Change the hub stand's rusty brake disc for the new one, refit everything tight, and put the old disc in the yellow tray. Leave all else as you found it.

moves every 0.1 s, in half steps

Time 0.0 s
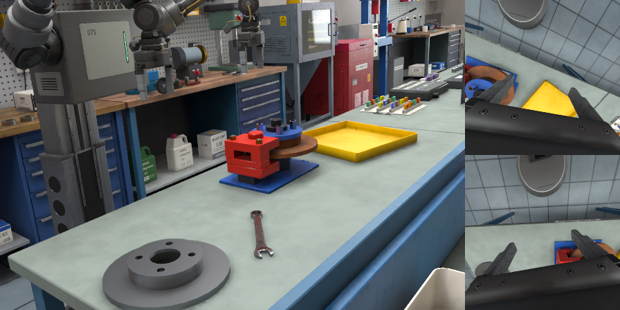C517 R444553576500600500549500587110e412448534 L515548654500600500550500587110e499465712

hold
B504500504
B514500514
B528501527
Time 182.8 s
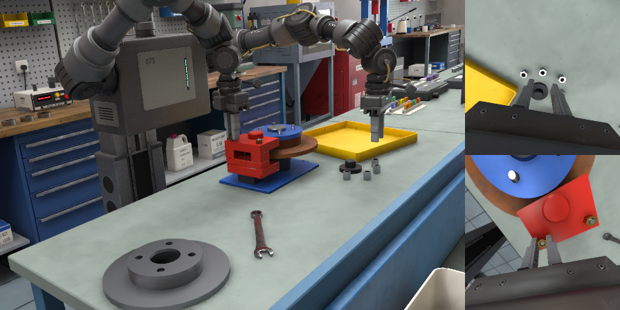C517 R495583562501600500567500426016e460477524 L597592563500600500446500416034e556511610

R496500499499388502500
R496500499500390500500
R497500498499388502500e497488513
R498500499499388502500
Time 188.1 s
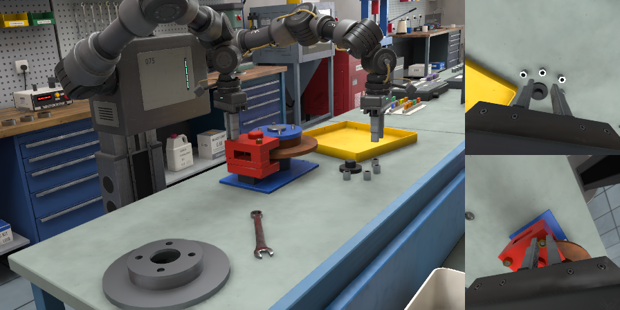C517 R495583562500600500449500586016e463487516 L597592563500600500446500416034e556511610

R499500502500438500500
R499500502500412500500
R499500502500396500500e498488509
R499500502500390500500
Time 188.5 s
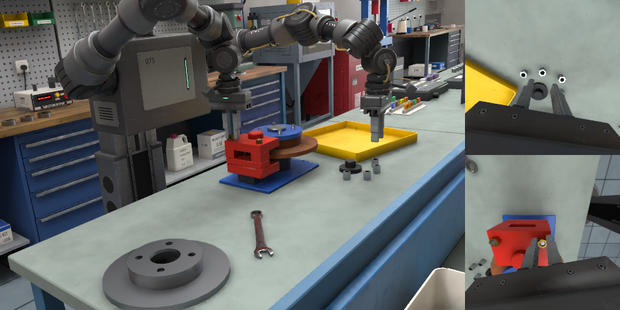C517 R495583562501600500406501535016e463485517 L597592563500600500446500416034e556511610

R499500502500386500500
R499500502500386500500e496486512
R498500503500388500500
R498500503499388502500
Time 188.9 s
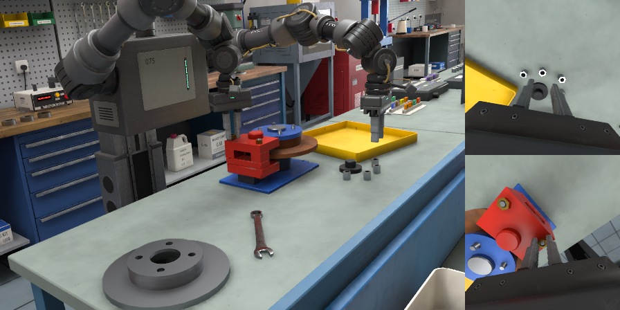C517 R495583562501600500411501454016e462483519 L597592563500600500446500416034e556511610

R496500502500388503500e499486512
R496500502502388501500
R496500502500388500500
R496500502500388500500
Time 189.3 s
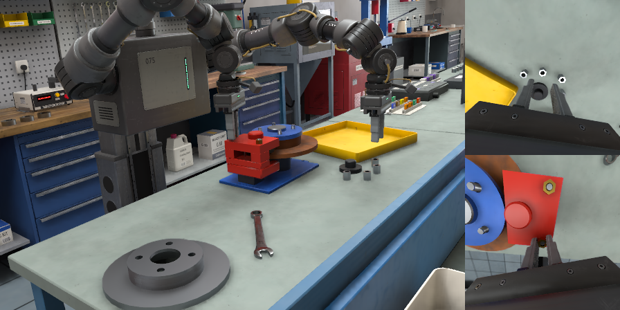C517 R496583562501600500474500403016e461480521 L597592563500600500446500416034e556511610

R496500502502388501500e496486512
R494500501500386503500
R496500499499386502500
R496500499500386500500
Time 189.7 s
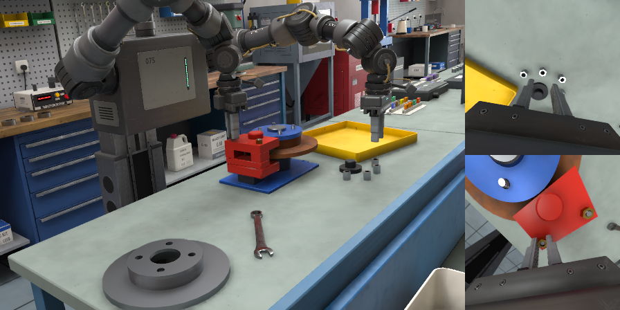C517 R496583562501600500555500416016e461478523 L597592563500600500446500416034e556511610

R496500499500388500500e495486513
R496500499499388502500
R496500499499392502500
R497500498499406502500
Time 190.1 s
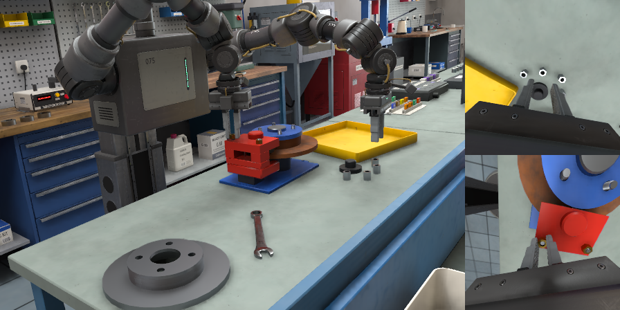C517 R495583562501600500598499482016e460475525 L597592563500600500446500416034e556511610

R497498498499424502500e497490510
R498494499500456500500
R498488499
R498484499500498500500
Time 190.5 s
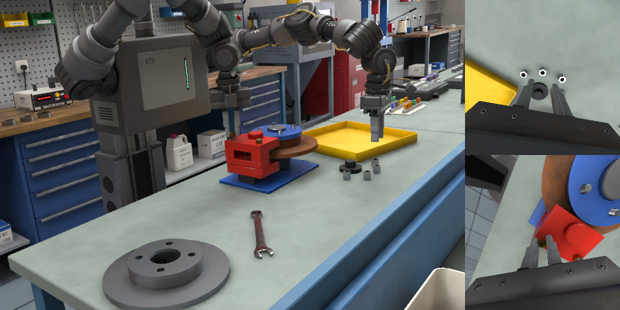C517 R495581562500600500600500509016e459473527 L597592563500600500446500416034e556511610

R498486499
R498492499
R500496500
hold
hold
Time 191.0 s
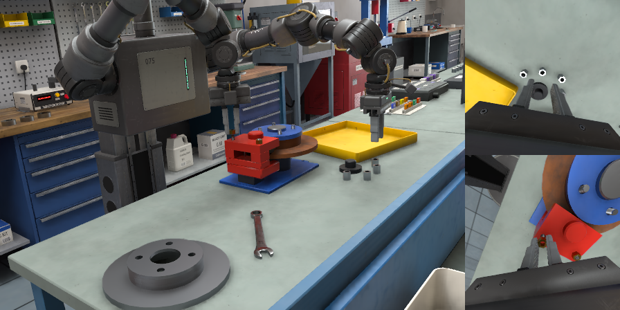C517 R495580562500600500600500509016e458472527 L597592563500600500446500416034e556511610

R502486497500502500500
R505474491500506500500
R510476477500518500500
R519486459500532500500
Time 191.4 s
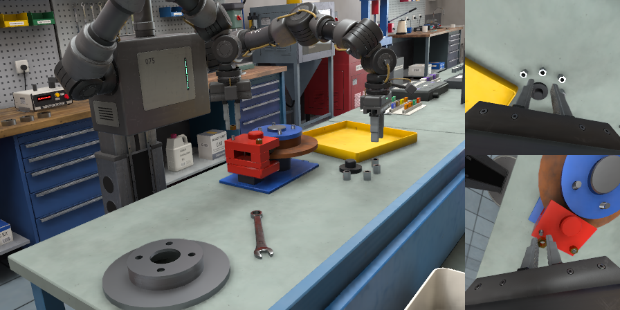C517 R496576560500600500600500503016e455471525 L596592563500600500446500416034e556511610

R535494433500552500500e493508474
R546498412500568500500
R550502404500574500500
R551506403498578499500
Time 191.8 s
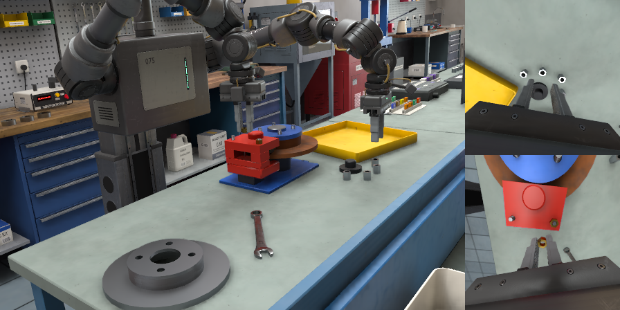C517 R505575543500600501591500458016e454474518 L597592563500600500446500416034e556511610

R548524406498582499500
R545544410498584499500
R542566421497582500500
R537580433498578499500
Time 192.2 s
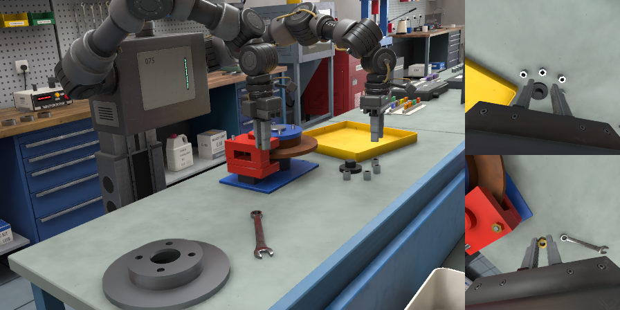C517 R515584523500600500549500413016e459487511 L596592563500600500446500416034e556511610

R530590442498578499500
R525594451498578499500
R517598465498570499500
R512596481498558499500
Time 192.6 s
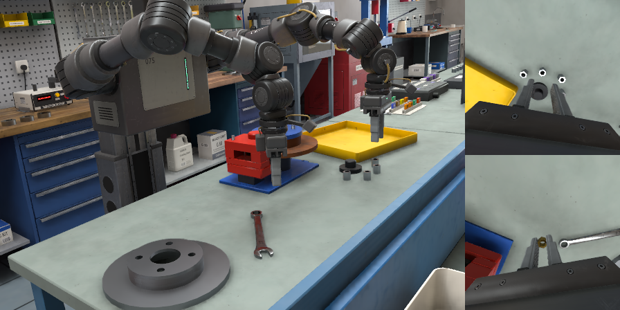C517 R521604512500600500495500400016e465506505 L597592563500600500446500416034e556511610

R506576492498534499500
R503552500498514499500
R500526503e502528494
R499514502
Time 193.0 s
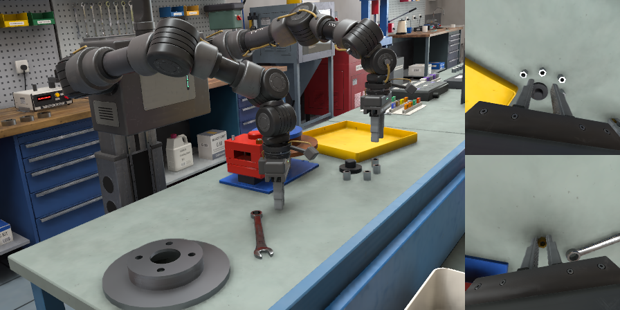C517 R522616511500600499478499402016e467517504 L597592563500600500446500416034e556511610

R500506500
R500506500500500500516
L500500500
hold
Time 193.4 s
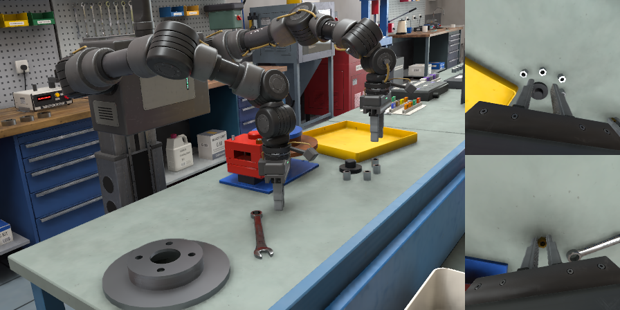C517 R522617511500600499478500402016e467517504 L596592563500600500446500416034e556511610

hold
hold
hold
hold
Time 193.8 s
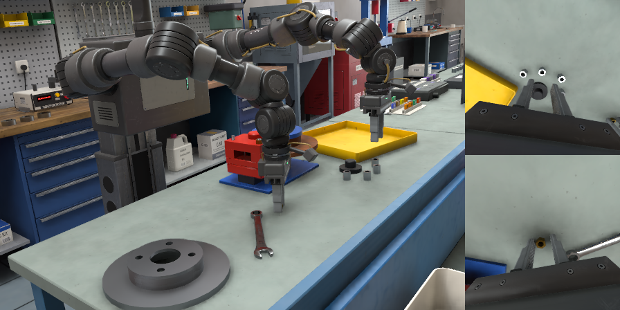C517 R522617510500600499478499402031e467517503 L596592563500600500446500416034e556511610

hold
hold
R501488506
R501468508500502500500
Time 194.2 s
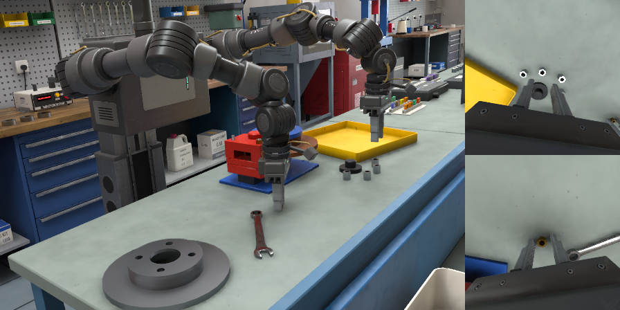C517 R522615511500600499478500402032e467517504 L596592563500600500446500416034e556511610

R499434507500518500500
R496410512500536500500
R492400527500560500500
R488402541500578500500
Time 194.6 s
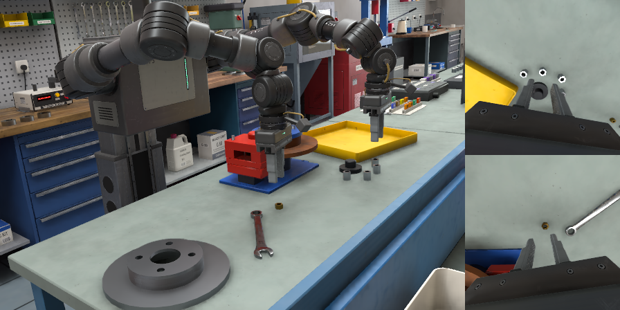C517 R521596516501600499447500415032e464507503 L596592563500600500446500416034e556511610

R488406554500586500500e487444513
R486412563502586501500e489434524
R482426575502586501500e493436532
R479442582502588501500e494442536
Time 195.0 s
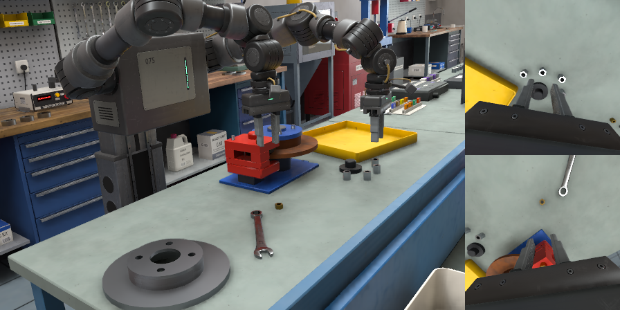C517 R517579530501600500406501465032e461494507 L596592563500600500446500416034e556511610

R478466584502582501500e504466531
R479486582500572500500e513490523
R485508565500554500500e515502520
R491524541502536501500e512502517
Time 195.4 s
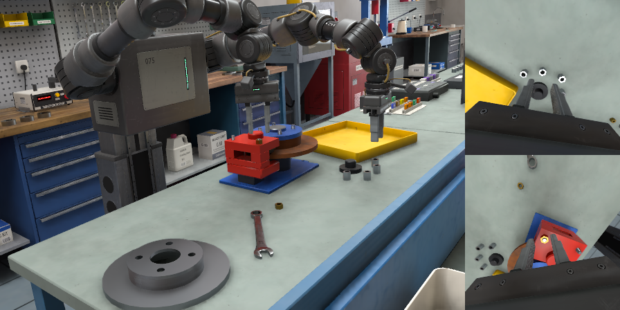C517 R513577545501600499401501512032e463489513 L596592563500600500446500416034e556511610

R494532521502518501500
R497532508502506501500
R499526502
R500516500
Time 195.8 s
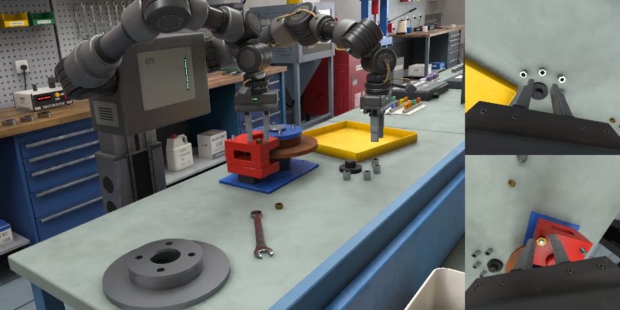C517 R513583547500600500401500517032e465492514 L596592563500600500446500416034e556511610

R500508500
hold
R500500500
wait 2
R501500498
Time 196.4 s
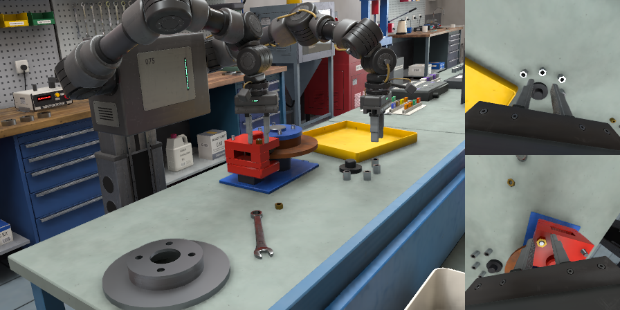C517 R513584547500600500401500517032e465493513 L596592563500600500446500416034e556511610

R501498498498502499477
hold
R500498500500500500500
R500500500
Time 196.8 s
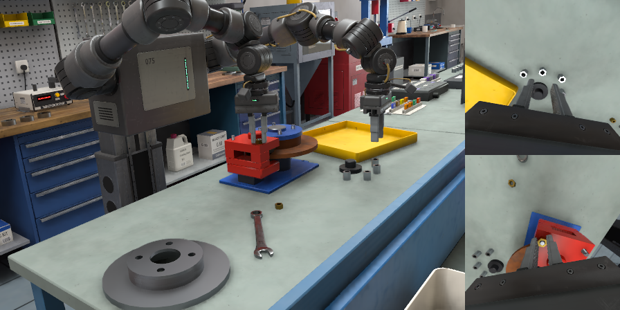C517 R513583547500600500402500517016e465493514 L596592563500600500446500416034e556511610

hold
hold
R500500500500496500493
R500500500500482500500
R500500500500460500500
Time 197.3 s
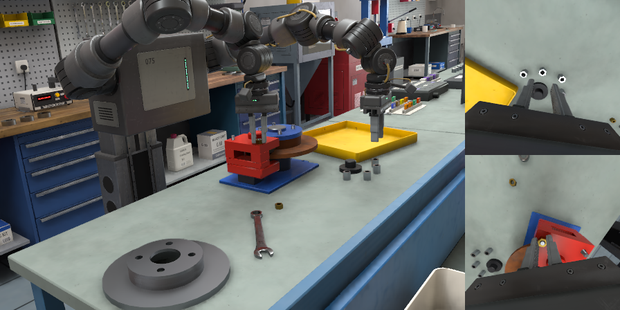C517 R513583547500600500401500512016e465493514 L596592563500600500446500416034e556511610

R500500500500430500500
R500500500500404500500e497478513
R500500500500392500500
R500500500500392500500
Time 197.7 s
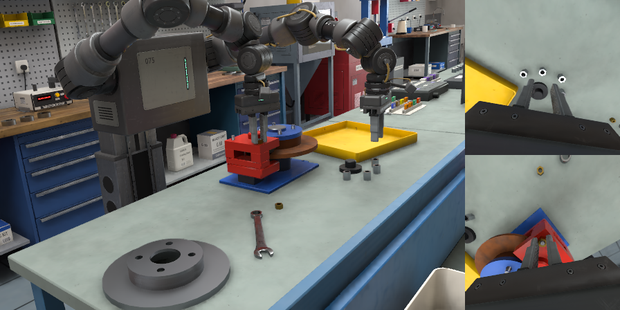C517 R513583547500600500414500450016e465489516 L596592563500600500446500416034e556511610

R500500500500392500500e495478516
R500500500500390500500
R500500500500392500500
R500500500500392500500e497478520
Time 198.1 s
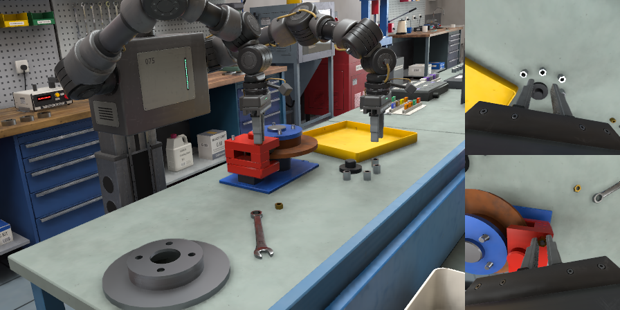C517 R513583547500600500478500403016e464485519 L596592563500600500446500416034e556511610

R500500500500392500500
R500500500500392500500
R500500500500390500500
R500500500500390500500e499478524
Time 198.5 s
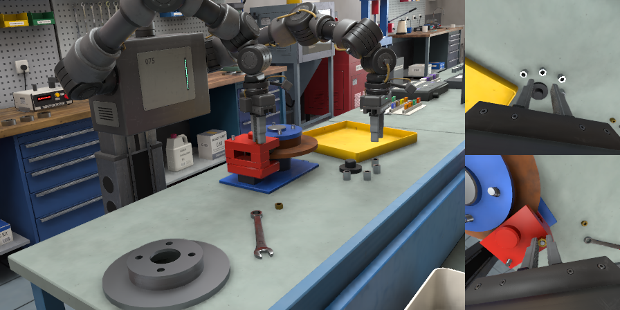C517 R513583547500600500555500417016e463480524 L596592563500600500446500416034e556511610

R498500499500390500500e499486517
R498500499500392500500e499496507
R498500499500390500500e500502500
R500500500500390500500
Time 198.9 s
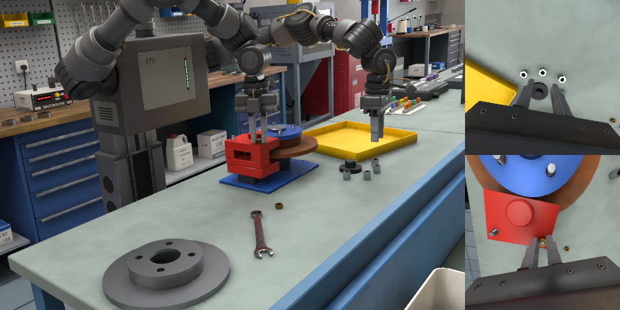C517 R513583547500600500599500484016e463478526 L597592563500600500446500416034e556511610

R500500500500392500500e502500501
R500500500500394500500e502504497
R500500500500418500500
R500500500500444500510
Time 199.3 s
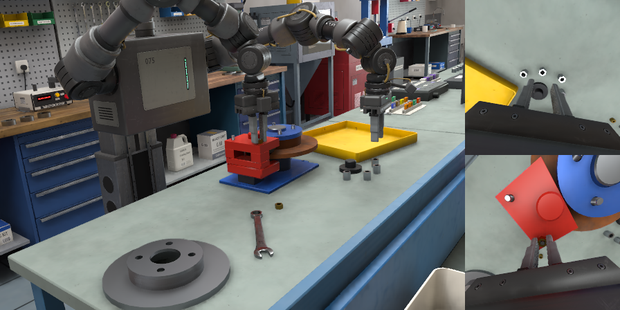C517 R513583547500600500584500554016e463478526 L596592563500600500446500416034e556511610

R500500500500472500500
hold
hold
R500500500500506500500
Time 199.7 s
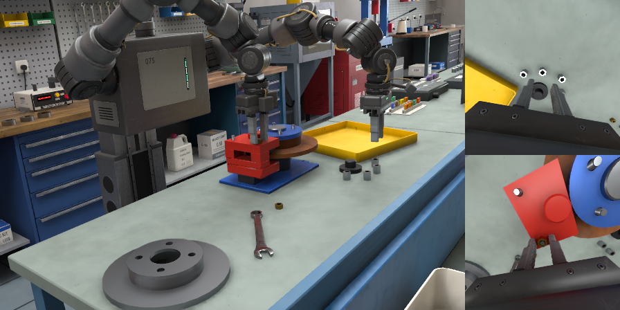C517 R513583547500600500577500564026e463477527 L596592563500600500446500416034e556511610

R500500500500536500500
R500500500500570500500
R498500499500594500500
R498500499500606500500
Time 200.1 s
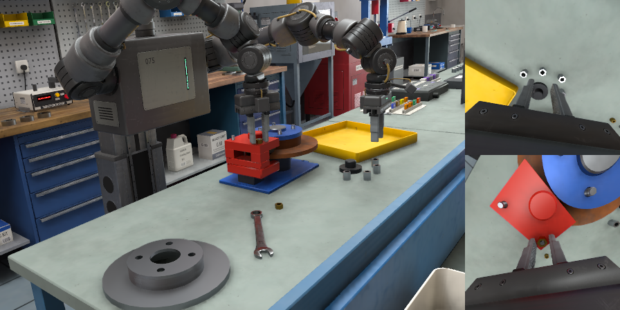C517 R513583547500600500597500524026e463480524 L596592563500600500446500416034e556511610

R500500500500612500500
R500500500500610500500
R500500500500612500500e504518485
R500500500500612500500
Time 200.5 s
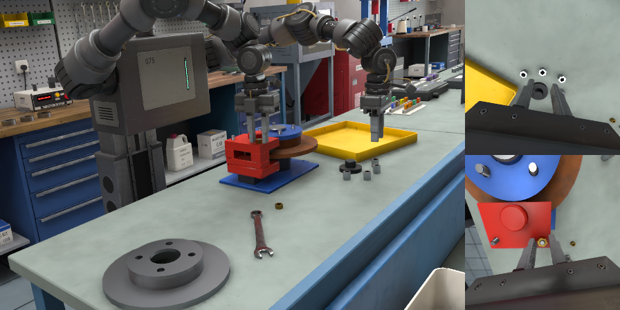C517 R513583547500600500583500444026e464484519 L596592563500600500446500416034e556511610

R500500500499612502500
R500500500499610502500
R500500500500612500500
R499500502498612499500
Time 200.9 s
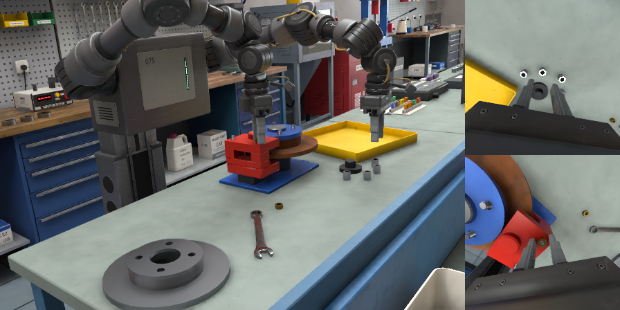C517 R513583547500600500514500401026e465490516 L597592563500600500446500416034e556511610

R497500500498610499500e503516490
R497500500500612500500
R500500500500612500500
R500500500500610500500
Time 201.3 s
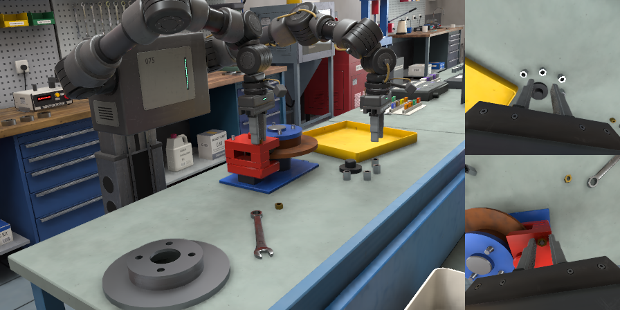C517 R513583547500600500437500423026e465494513 L596592563500600500446500416034e556511610

R500500500500612500500e502500501
R500500500500612500500
R500498500499610502500e502502501
R500500500499612502500e500498503
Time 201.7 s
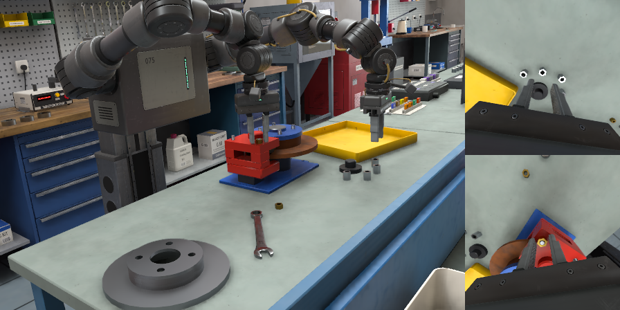C517 R513583547500600500400500495026e466495512 L596592563500600500446500416034e556511610

R500500500500612500500
R499500502500612500500e499496502
R498500499500612500500
R500498500500610500500e500496503
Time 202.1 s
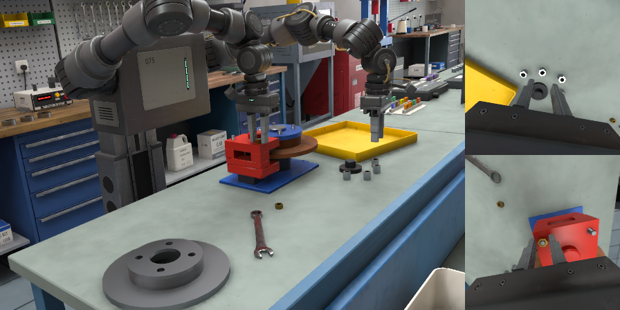C517 R513583547500600500429500571026e466495512 L596592563500600500446500416034e556511610

R500500500500600500500e499492504
R500500500500584500500
R499500502500550500500
R500500500500518500500
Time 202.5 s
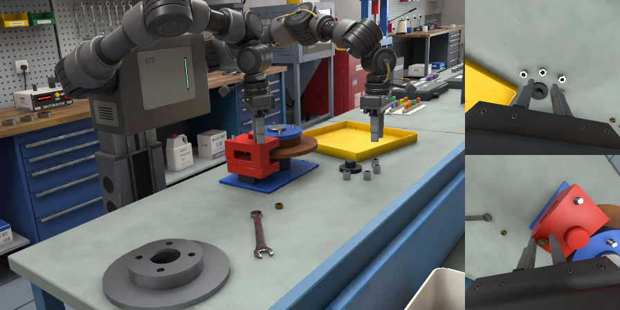C517 R513583547500600500482500598026e466495512 L596592563500600500446500416034e556511610

hold
R500500500500500500483
hold
hold
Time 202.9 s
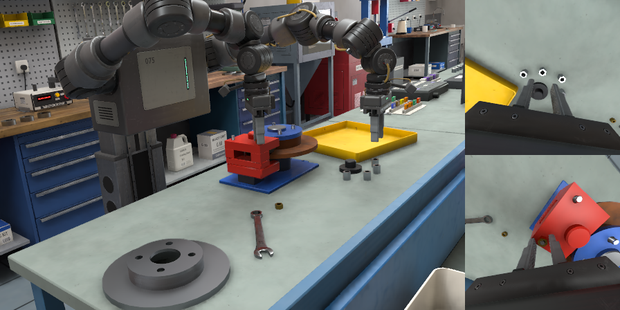C517 R513583547500600500484500599022e466495512 L596592563500600500446500416034e556511610

hold
hold
hold
R498500499500500500493
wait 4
R500500500500464500500
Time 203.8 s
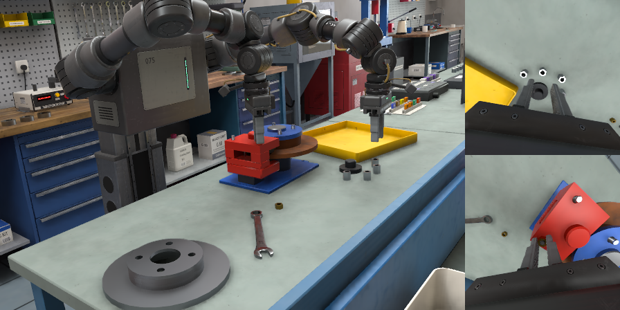C517 R513583547500600500483500599016e466495512 L597592563500600500446500416034e556511610

R500500500500428500500
R500500500500406500500e496476515
R500500500500394500500
R500500500500390500500
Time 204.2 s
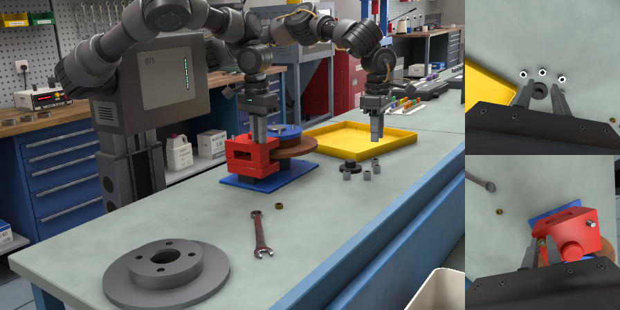C517 R513583547500600500427500568016e465491514 L596592563500600500446500416034e556511610

R500500500500390500500
R500500500500388500500e495476516
R500500500500388500500
R500500500500388500500
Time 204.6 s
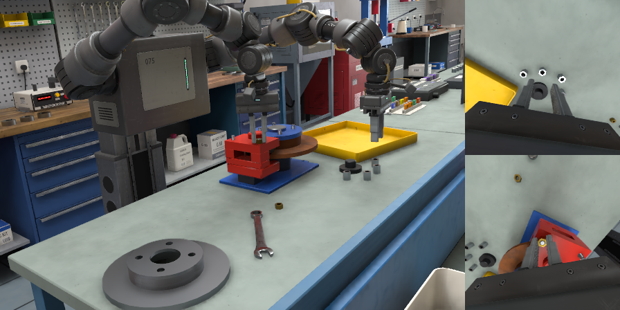C517 R513583547500600500400500492016e464487518 L596592563500600500446500416034e556511610

R500500500500388500500e496476518
R500500500500388500500
R500500500500390500500
R500500500500388500500e496478522
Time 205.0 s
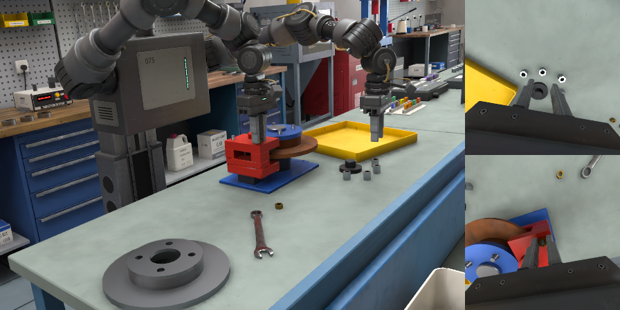C517 R513583547500600500439500421016e464482521 L596592563500600500446500416034e556511610

R500500500500388500500
R500500500500390500500
R500500500500388500500
R500500500500388500500e499494507
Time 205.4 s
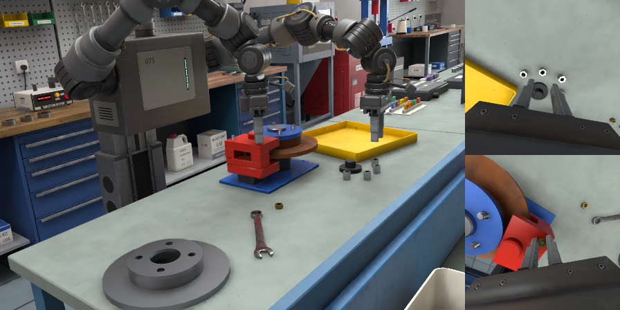C517 R513583547500600500517500402016e463478526 L596592563500600500446500416034e556511610

R500500500500388500500e500500500
R500500500500388500500e500500500
R500500500502388501500e500500500
R500500500502388501500e500500500
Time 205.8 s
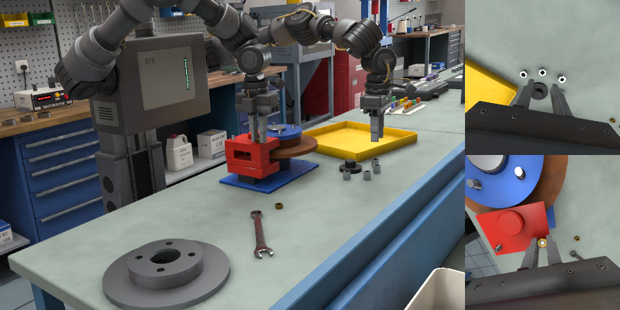C517 R513583547500600500585500447016e463478526 L596592563500600500446500416034e556511610

R500500500500390500500e501504496
R500500500500390500500
R500500500500390500500e501502498
R500500500500400500500
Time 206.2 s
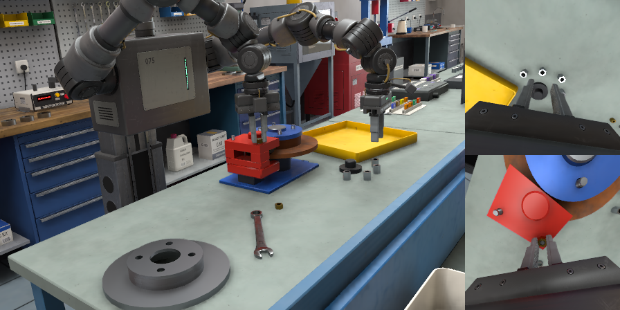C517 R513583547500600500596500526016e463478526 L596592563500600500446500416034e556511610

R500500500500416500510
R500500500500450500500
hold
hold
